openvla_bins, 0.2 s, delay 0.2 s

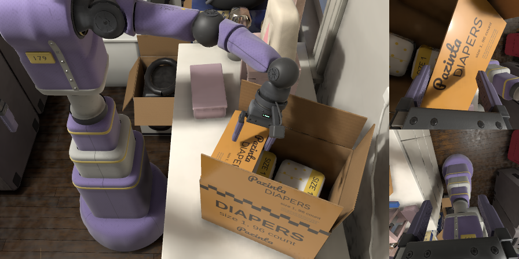R -377 -9 710, 4 59 81, -100 0 5, 68. L 132 25 880, -28 79 55, -96 -28 -8, 68. Camera 987, -4 -59 -81

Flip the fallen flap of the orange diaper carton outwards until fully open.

128 128 128 128 128 128 255 112 111 116 128 128 128 255
